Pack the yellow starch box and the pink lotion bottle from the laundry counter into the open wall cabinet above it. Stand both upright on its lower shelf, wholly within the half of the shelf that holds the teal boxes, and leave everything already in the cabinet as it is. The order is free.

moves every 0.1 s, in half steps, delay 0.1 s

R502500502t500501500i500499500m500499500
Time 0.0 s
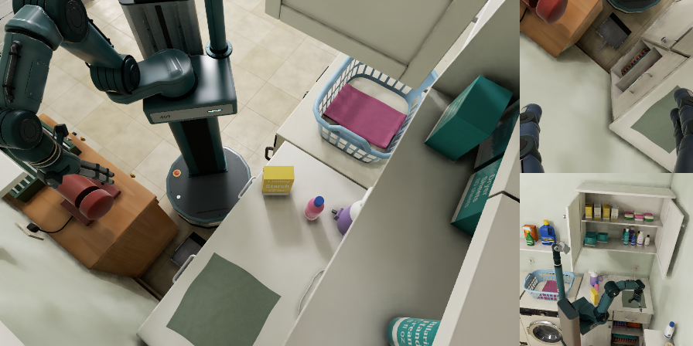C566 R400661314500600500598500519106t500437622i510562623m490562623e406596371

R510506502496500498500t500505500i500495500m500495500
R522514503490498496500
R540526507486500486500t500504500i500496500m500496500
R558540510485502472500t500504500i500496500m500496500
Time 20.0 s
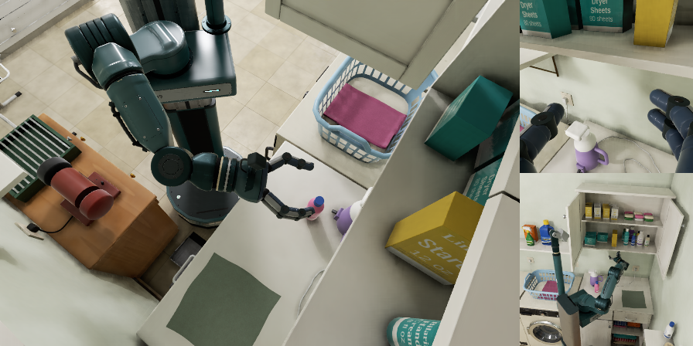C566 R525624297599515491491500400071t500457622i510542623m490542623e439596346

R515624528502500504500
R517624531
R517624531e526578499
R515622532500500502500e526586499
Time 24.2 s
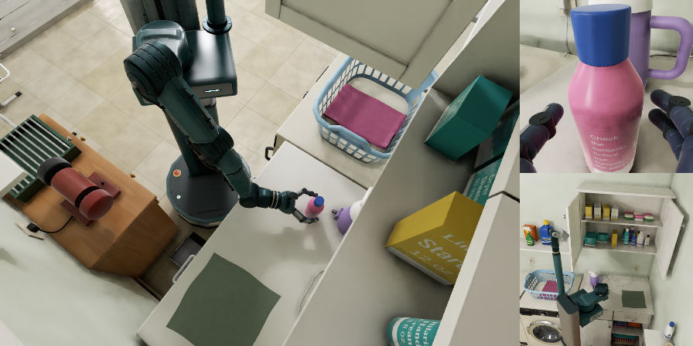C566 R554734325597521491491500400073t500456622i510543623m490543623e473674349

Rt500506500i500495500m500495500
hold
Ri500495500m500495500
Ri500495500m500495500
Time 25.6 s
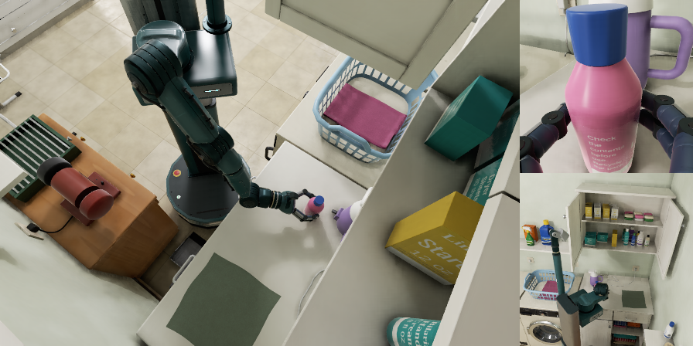C566 R554734325597521491491500400048t500467622i510530623m490531623e473674349

R496488500t500536486i500471491m500472492
R496474498t500537485i500470490m500470491
R494450498t500536485
R492426496
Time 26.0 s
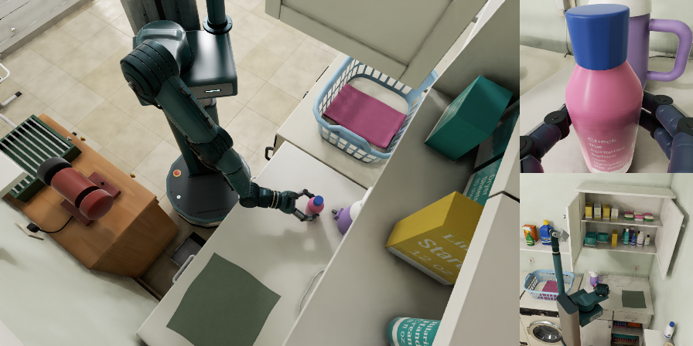C566 R554731324597521491490500400046t500469622i510528623m490530623e470670348

R488406494
R484390496500498500500
R482380493
R478376491
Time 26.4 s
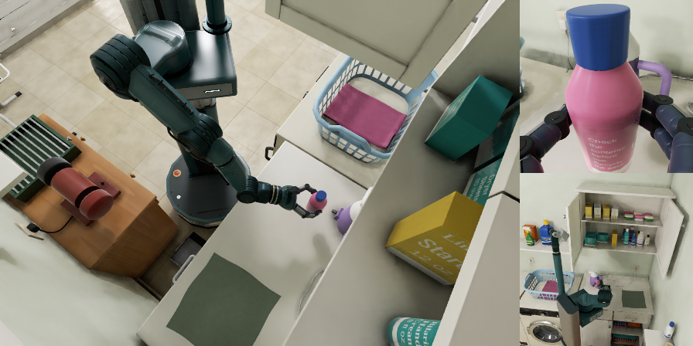C566 R552711323597521490490500400045t500469622i510528623m490530623e464652349

R474376489
R472374487e466402511
R470372485
R470372487
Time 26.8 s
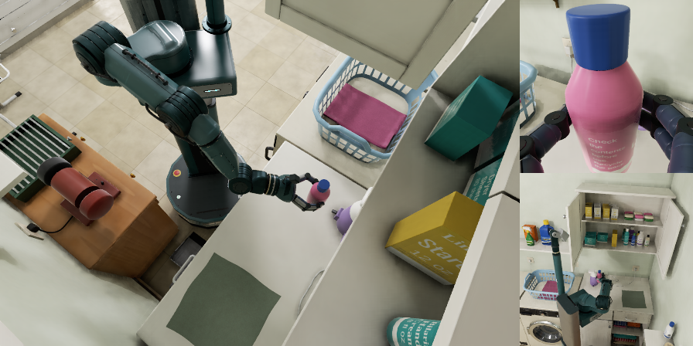C566 R547684320597521490490500400045t500469622i510528623m490530623e456630351

R472372487
R474372485
R476372485
R478372485
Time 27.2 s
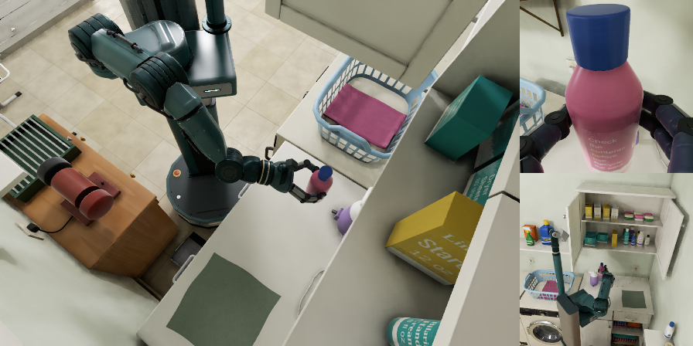C566 R542661317597521491490500400045t500469622i510528623m490530623e451615353

R480372483
R484370484
R486370486
R488370486
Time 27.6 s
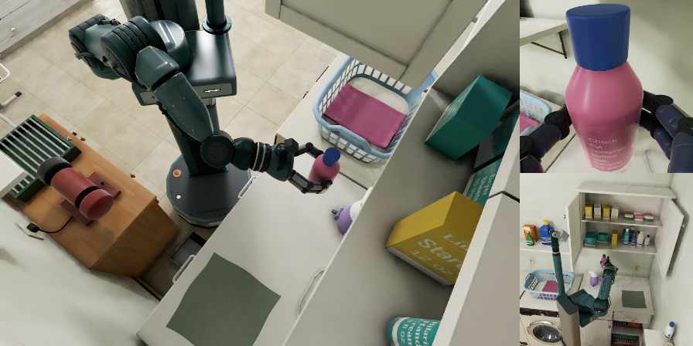C566 R538630313597521491491500400045t500469622i510528623m490530623e443593355

R488374488
R490374492500502498500
R490384494
R492400496
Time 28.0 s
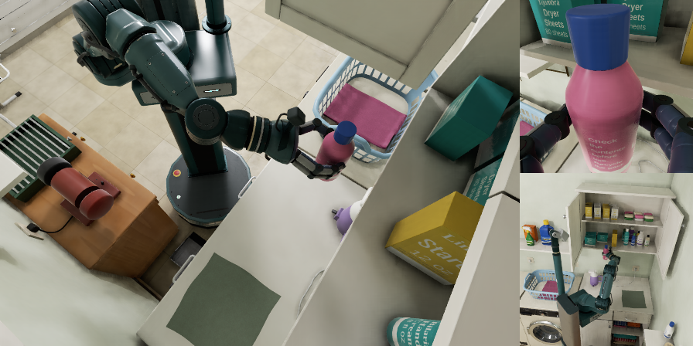C566 R536604310597521490490500400045t500469622i510528623m490530623e440582356

R494424498
R496448498
R496470500
R496486502
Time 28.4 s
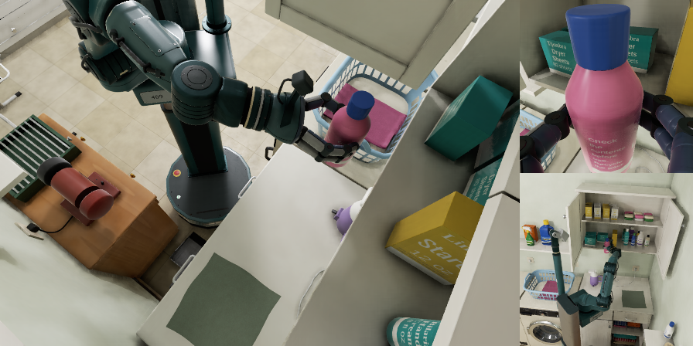C566 R535590309597521490490500401045t500469622i510528623m490530623e439579356

hold
hold
hold
hold
hold
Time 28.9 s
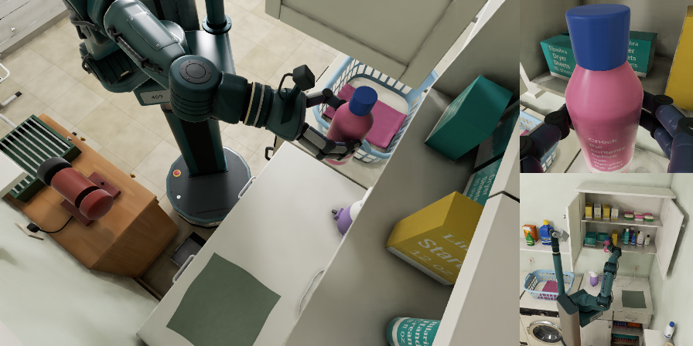C566 R535589309597521490490500401045t500469622i510528623m490530623e439579356

R496498504
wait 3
R512498498500502500500
R530500493500504502500
R554502486500508502500
R573504480498510502500
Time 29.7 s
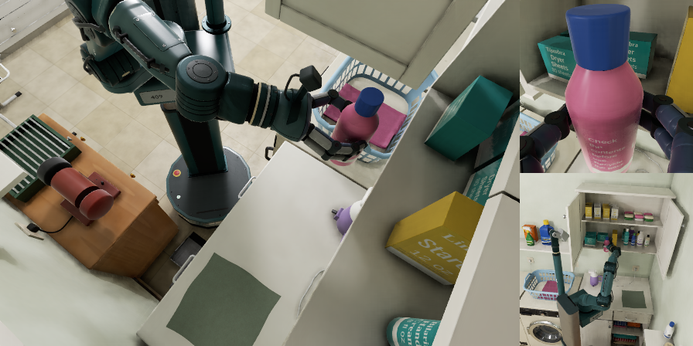C566 R540589308597522488488500401045t500469622i510528623m490530623e445580354

R585504476498510500500
R589502477500512500500
R589502477500512500500
R587502477500512500500
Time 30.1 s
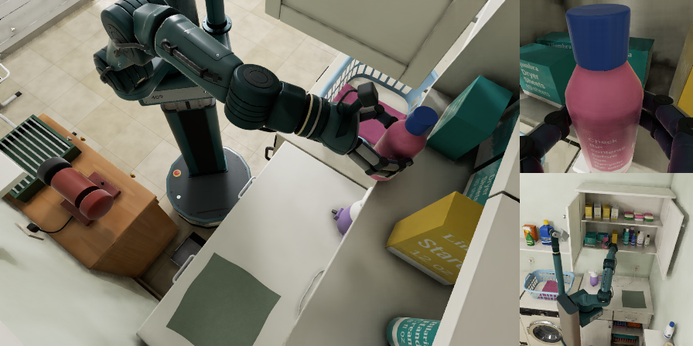C566 R559591302596523481481500402045t500469622i510528623m490530623e461584348

R581508478500512500500
R569512482500510500500
R540518489498508500500
R512522496
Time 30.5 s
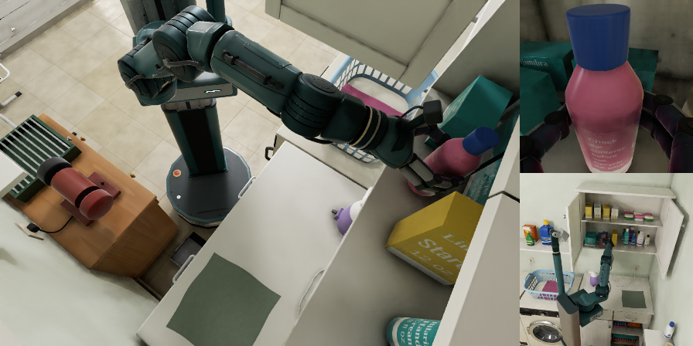C566 R576594297594523475474500403045t500469622i510528623m490530623e476588346

R496514502
hold
hold
hold
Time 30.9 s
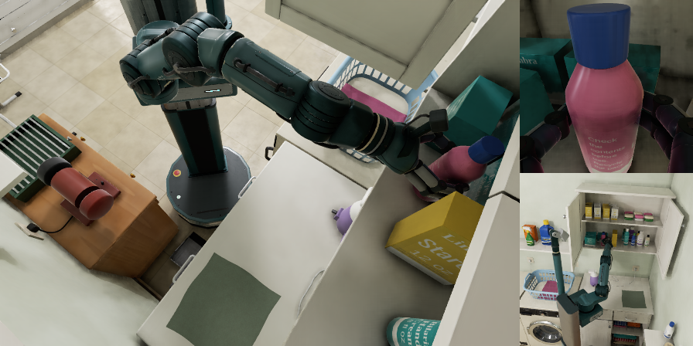C566 R576596297594523473473499404045t500469622i510529623m490530623e476589345

Rt500528491i500477494m500477494
Rt500510498i500492499m500492499
Rt500499500i500501500m500501500
Rt500498500i500502500m500502500
R498502502t500497500i500503500m500503500
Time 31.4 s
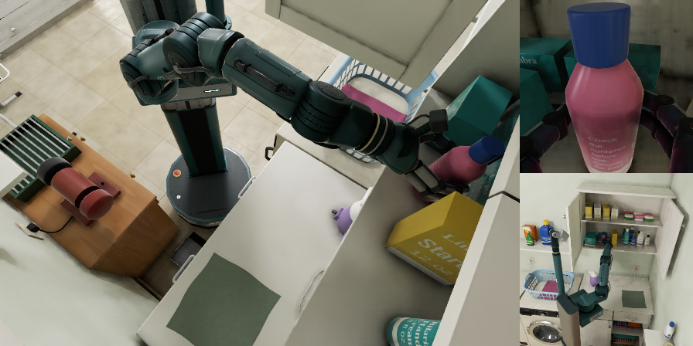C566 R576596297594523473473499404050t500467622i510531623m490532623e476589345

Rt500497500i500504500m500504500
Rt500489500i500512500m500511500
hold
hold
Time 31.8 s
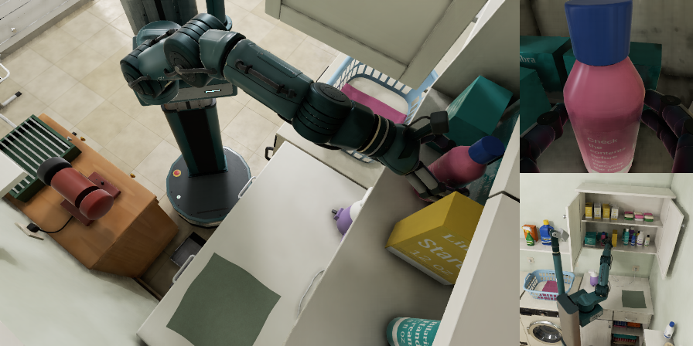C566 R577597296594523473473499404068t500458622i510540624m490540623e476589345

hold
Ri500502500
hold
R494498502
R482498505
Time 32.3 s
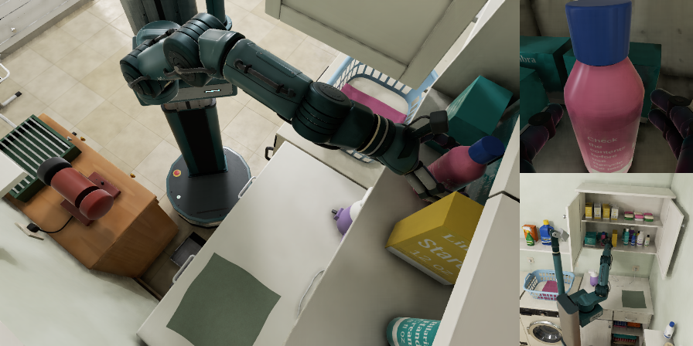C566 R577596296594523473473499404073t500455622i510544623m490543623e476589345

R464496513
R439494518
R419492524
R403494527
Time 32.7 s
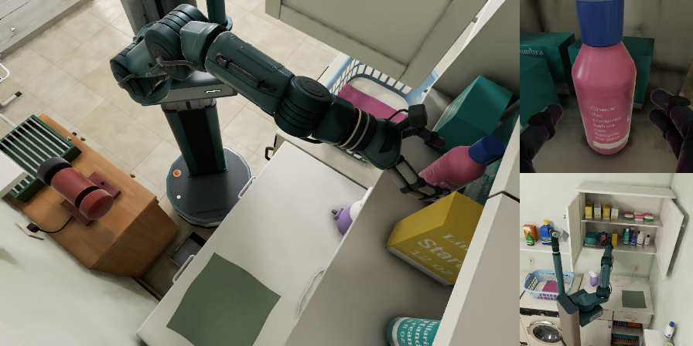C566 R566596299593523473472499404074t500455622i510544623m490543623e465586348

R399496531
R407496529t500500501
R421496526
R443498518502498500500
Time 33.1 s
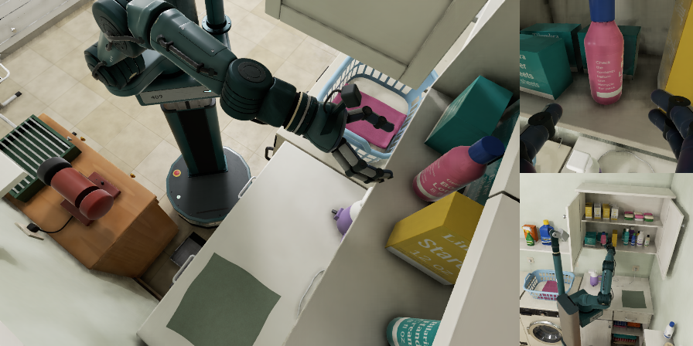C566 R546595305593523473472499404074t500455622i510544623m490543623e447582356

R462498511
R480500505
hold
hold
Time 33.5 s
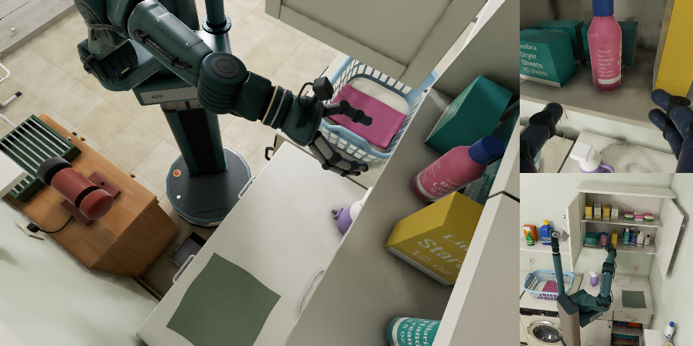C566 R541595307594523473473500404074t500455623i510544623m490543623e443581358

R498498502
hold
hold
hold
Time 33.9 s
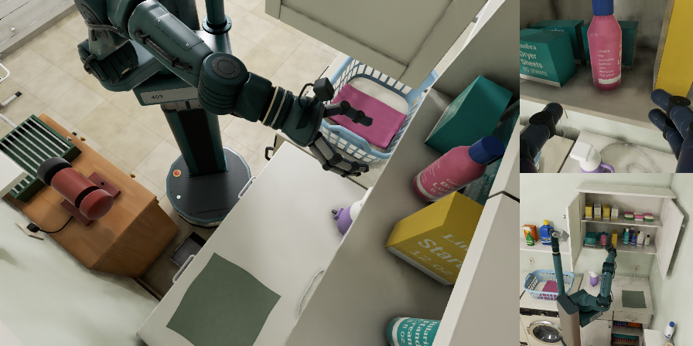C566 R542595306594523474473500404074t500455623i510544623m490543623e443581358

hold
hold
hold
hold
